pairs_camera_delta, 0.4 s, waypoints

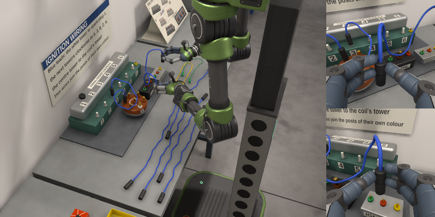R 6 -276 2146, -98 8 17, 5 -77 64, 11, tips 0 -15 144, 12 14 146, -12 13 146. L -23 -109 1955, -70 -14 70, 68 -40 61, 10, tips 0 14 144, 12 -13 146, -12 -13 146. Base. Camera 1420, 0 -73 -68

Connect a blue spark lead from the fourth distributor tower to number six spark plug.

R: position x=-90 y=-2 z=+0 rotation rx=-1.5 ry=+0.1 rz=+0.7 grip=-11 thumb thumb_x=+0 thumb_y=+26 thumb_z=-14 index index_x=+0 index_y=-23 index_z=-11 middle middle_x=+0 middle_y=-24 middle_z=-12 | L: position x=+0 y=+0 z=+0 rotation rx=-0.1 ry=+0.0 rz=-0.1 grip=-10 thumb thumb_x=+0 thumb_y=-18 thumb_z=-8 index index_x=+0 index_y=+17 index_z=-8 middle middle_x=+0 middle_y=+18 middle_z=-8 | base forward=+0 left=+0 turn_left=+0.0
